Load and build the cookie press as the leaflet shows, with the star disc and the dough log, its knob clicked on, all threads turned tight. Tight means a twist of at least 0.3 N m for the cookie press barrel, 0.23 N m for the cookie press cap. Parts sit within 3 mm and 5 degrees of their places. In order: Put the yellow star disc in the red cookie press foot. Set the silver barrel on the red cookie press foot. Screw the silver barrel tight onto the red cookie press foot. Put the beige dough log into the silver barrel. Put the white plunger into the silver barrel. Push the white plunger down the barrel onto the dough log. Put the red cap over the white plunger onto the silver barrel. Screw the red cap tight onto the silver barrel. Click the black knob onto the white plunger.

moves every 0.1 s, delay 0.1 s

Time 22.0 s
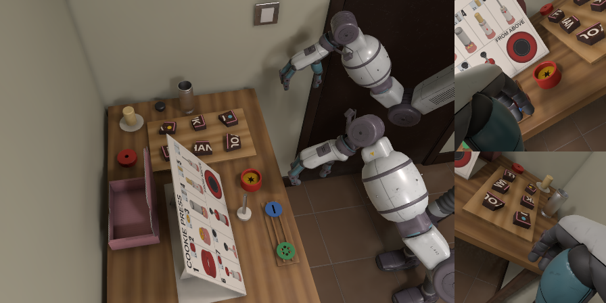C552 R561752522501600500400501496082t522504653i530609655m506606654e665776517 L563762430500600501599500517066t521485653i530399655m506399654e647754345

R442491502500506502500t500504500i500496500m500498500
R442491501500506502500t500503500
R442490501500506502500t500503500e459478492
R442490501501506502500t500506500i500495500m500497500e459476491
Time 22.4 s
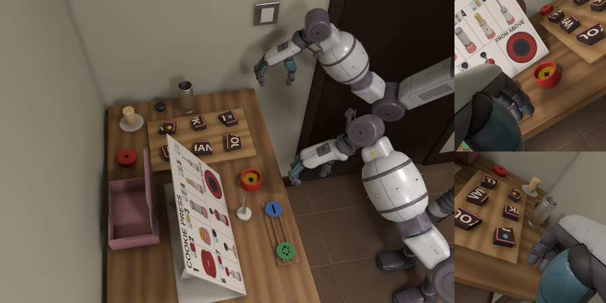C552 R538748523502600499400502505073t522510653i530604655m506604655e647768516 L564762431500600501599500517066t521485653i530399655m506399654e647754345

R442491501501505502500t500500499i500499500m500499500e460475490
R442492502501505501500t500500499i500501500
R442491501500506502500t500499500m500501500
R442491501500506502500m500501500
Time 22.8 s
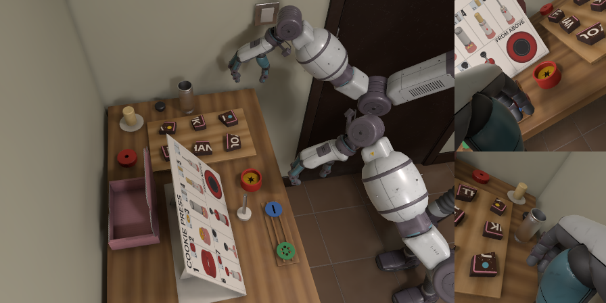C552 R514745524502600500401502512069t522513653i530602655m506602655e630757513 L564762430500600501599500517066t521485653i530399655m506399654e647754345

R442492501500506502500
R441493501501506502500
R441494500501506502500
R441495500501506502500
